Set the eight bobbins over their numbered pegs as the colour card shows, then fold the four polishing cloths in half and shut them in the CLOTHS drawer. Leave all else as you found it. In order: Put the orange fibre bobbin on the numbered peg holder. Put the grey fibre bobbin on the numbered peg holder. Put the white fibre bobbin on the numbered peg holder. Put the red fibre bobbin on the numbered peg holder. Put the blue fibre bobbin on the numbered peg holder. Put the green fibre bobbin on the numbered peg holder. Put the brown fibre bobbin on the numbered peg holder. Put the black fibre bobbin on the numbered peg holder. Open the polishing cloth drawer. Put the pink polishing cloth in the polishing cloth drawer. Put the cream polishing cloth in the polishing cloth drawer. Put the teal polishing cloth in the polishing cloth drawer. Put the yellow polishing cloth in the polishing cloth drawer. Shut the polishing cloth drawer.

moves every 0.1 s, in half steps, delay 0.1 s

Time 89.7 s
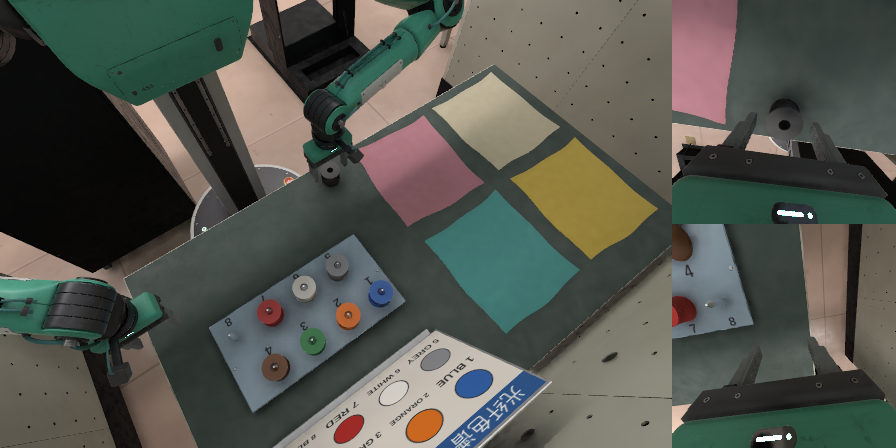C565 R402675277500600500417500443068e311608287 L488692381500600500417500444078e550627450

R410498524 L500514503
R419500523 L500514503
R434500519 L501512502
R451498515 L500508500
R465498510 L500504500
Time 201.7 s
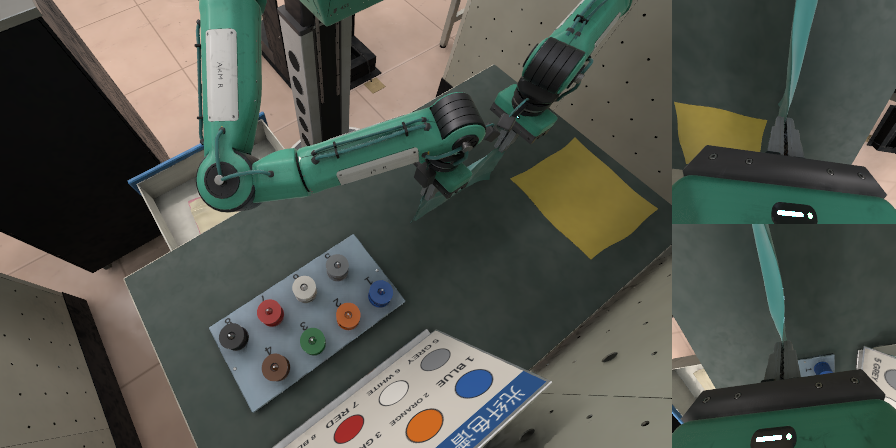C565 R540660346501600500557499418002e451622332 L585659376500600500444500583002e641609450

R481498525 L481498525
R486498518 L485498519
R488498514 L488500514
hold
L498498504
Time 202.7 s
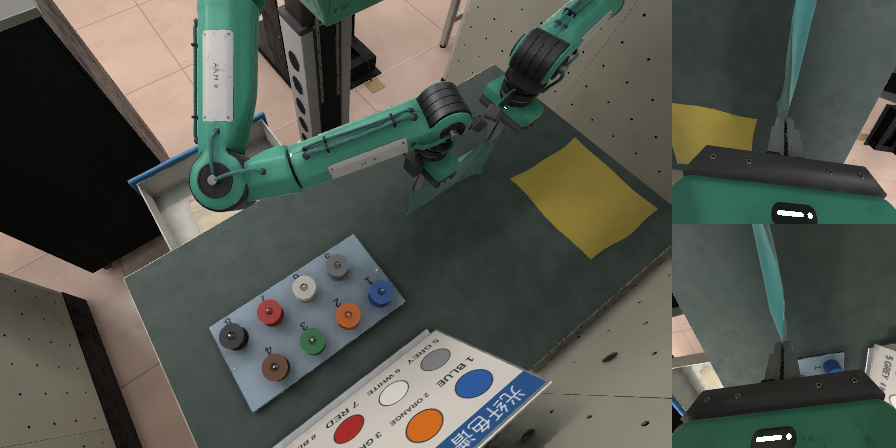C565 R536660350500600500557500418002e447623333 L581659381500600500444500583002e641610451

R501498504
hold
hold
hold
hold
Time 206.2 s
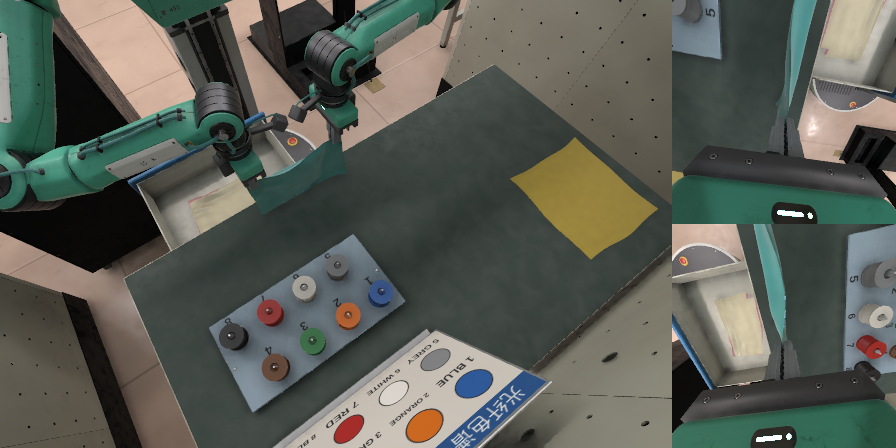C565 R447660351500600500556500417002e359623333 L492659381500600500444500583002e553610452

hold
hold
hold
hold
hold
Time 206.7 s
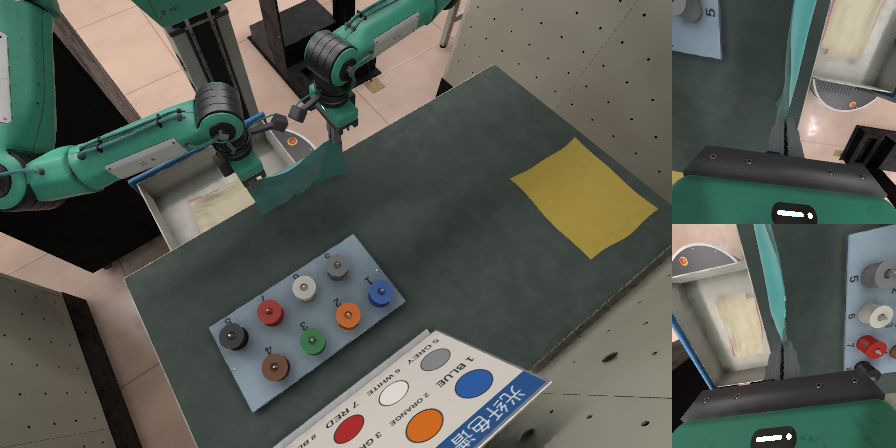C565 R448660351500600500556500417002e359623333 L492659381500600500444500583002e553610452

R485500504e487484493 L485500504
R471500508e472472487 L471500508
R452502510e455476492 L452502510
R440502511 L439504512
R430504511 L430504514
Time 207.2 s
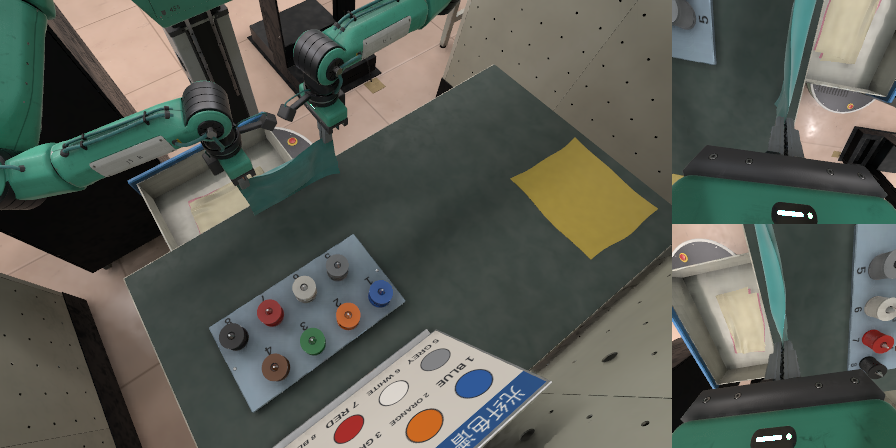C565 R441660353500600500556499417002e353619332 L485660383500600500444500583002e551612449

R427504514 L428504515
R425506515 L425506515
R426508512 L427508514
R427514507 L428514508
R429522500 L429522500
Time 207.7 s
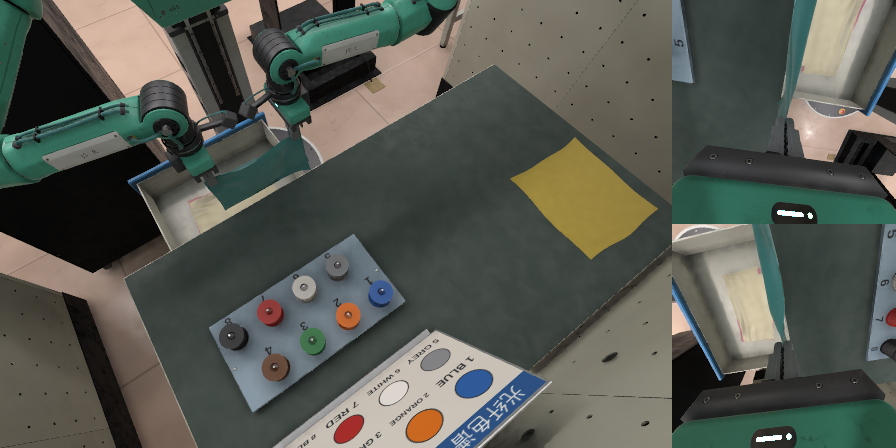C565 R422662355501600500557499418002e334616335 L467662386501600500444500583002e543617440

R434530490 L434532490
R441538483 L441538483498500501500
R450546478e447490526 L451546480
R458554479 L458554479
R470562481 L471562482
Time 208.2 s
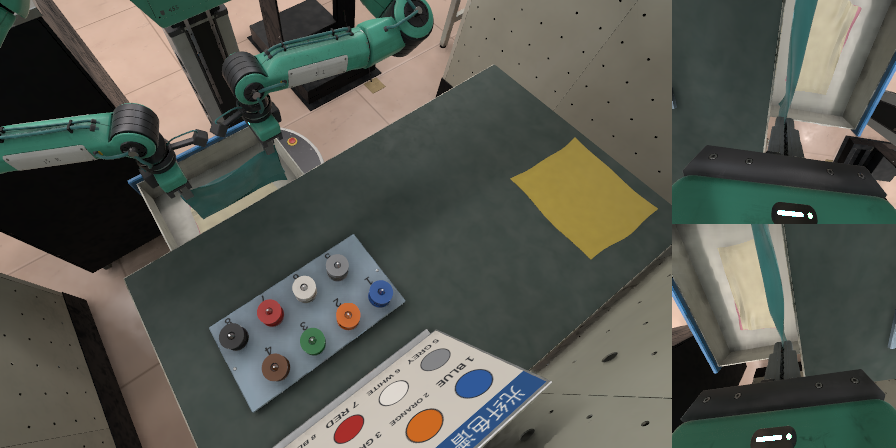C565 R406672352500600500557500418002e316611341 L451672382500600500444500583002e531624431

R483566485 L482566486
R495562491 L495562491
R502554496 L502556496
R502542499 L504542499
R503530500 L503528500
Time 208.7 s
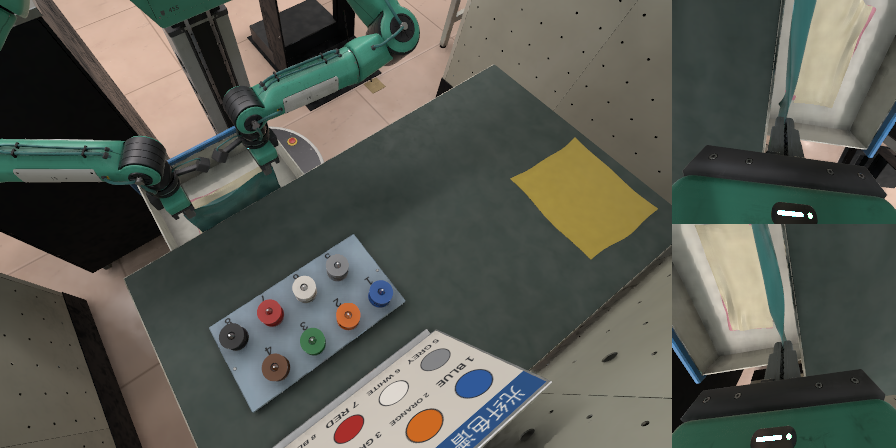C565 R403688348500600500557500418002e312614345 L448688379500600500444500583002e525631431

R501514502 L501514502
R501502502
hold
hold
hold
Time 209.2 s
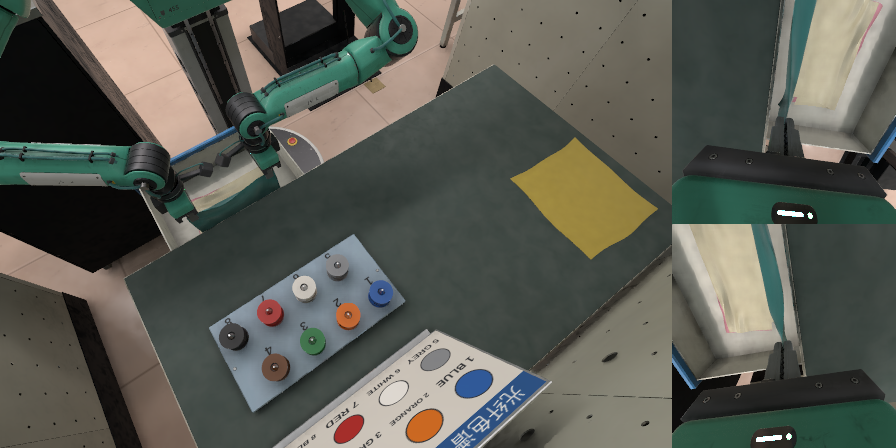C565 R403691348500600500557500418002e313616346 L448691379500600500444500583002e524632432

hold
R501496502
hold
hold
hold
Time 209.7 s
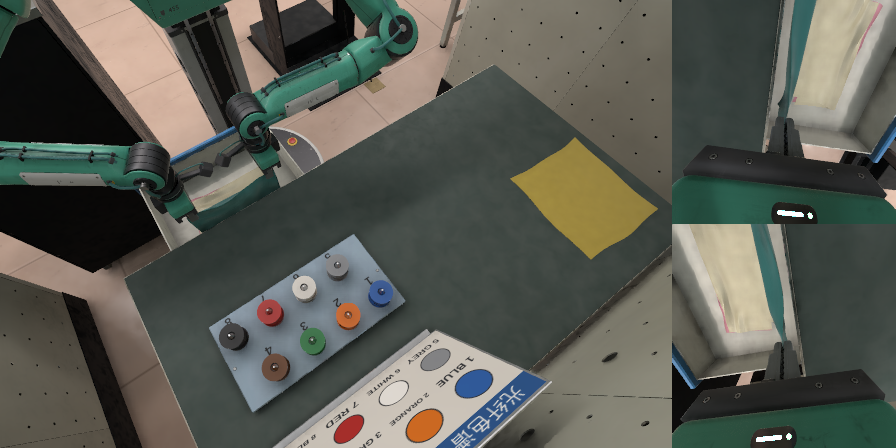C565 R403691348500600500556500417002e313616345 L448691379500600500444500583002e524632432

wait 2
R500506503 L500506503
R498514504 L498514504
R498522507 L498522507
R496526508 L496526508
R494532512 L494532512
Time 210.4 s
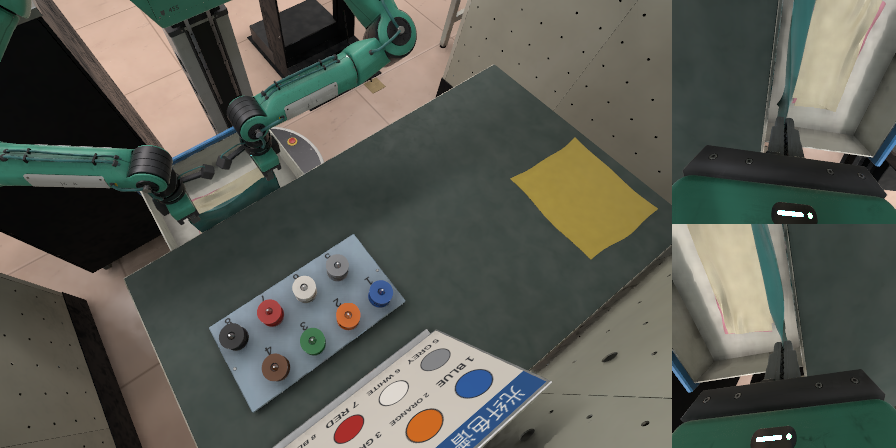C565 R403694348500600500556500417002e313617346 L448694379500600500444500583002e524633433

R492534516497500500500 L491536515499500498500
R489536519496500498500 L489538519496500498500e492512506
R488536520495500496500 L489536521495500496500
R486534521495500496500 L487534523495500496500
R486534524495500496500 L486534524495500496500
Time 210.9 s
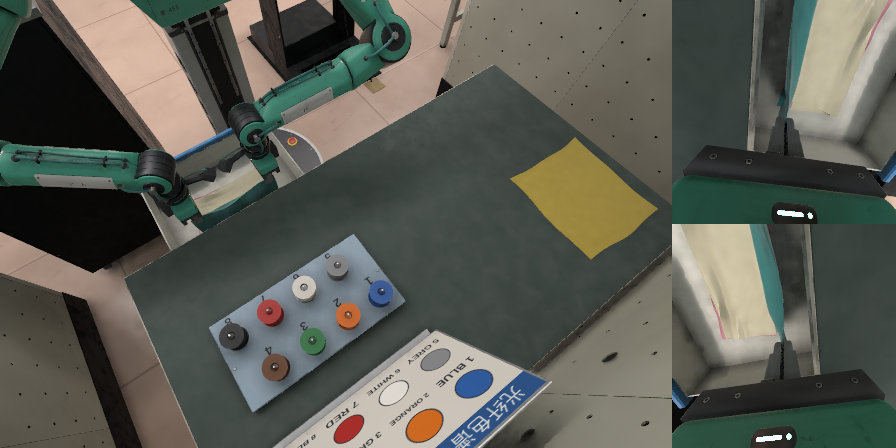C565 R400704352502600497557497418002e312620349 L445704383502600498444503583002e522637435

R484534525494500495500 L484532525492500496500
R485532527494500495500 L484532525492500496500
R484530528495500496500 L484530525495500496500
R484530528495500496500 L484532528495500496500
R484530528495500496500 L484530528495500496500
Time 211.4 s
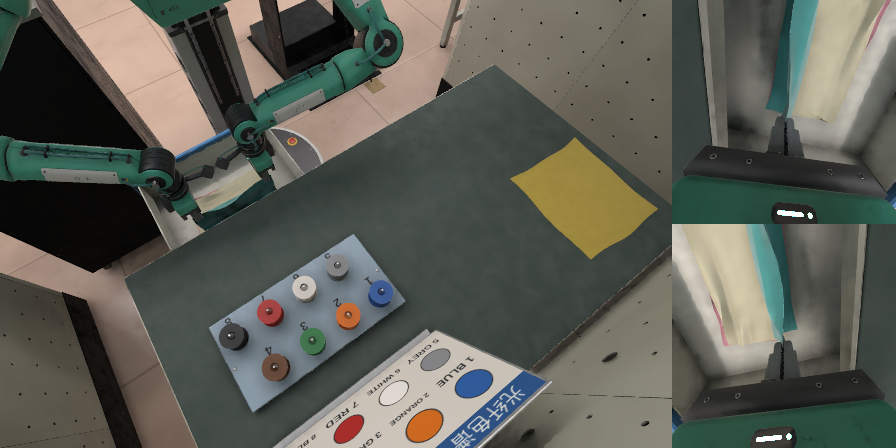C565 R396713359505600493556491418002e309622353 L441713389505600493444509582002e518642438

R482528529495502496500 L482528529495500496500
R482528529495502496500 L481528530495500496500
R481528530495500496500 L481528530495500496500
R482526529495500496500 L481528530495500496500
R482526529495500496500 L481526528495500496500
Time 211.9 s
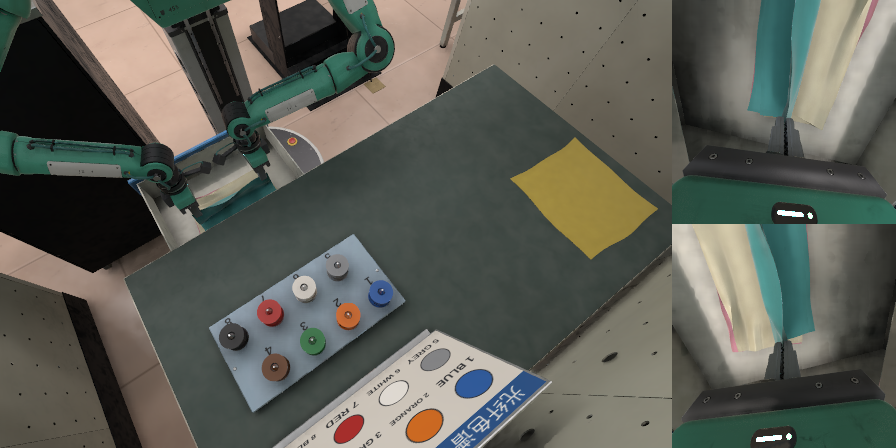C565 R391721366508599488556486418002e306625357 L436721396508599488444515582002e514647442

R481526530495500496500 L481526530496500498500
R479524532495500496500 L481524530496500498500
R481520530 L482522532496500498500e485512507
R481520530496500498500 L481520530496500498500
R484516525 L484516525496500498500
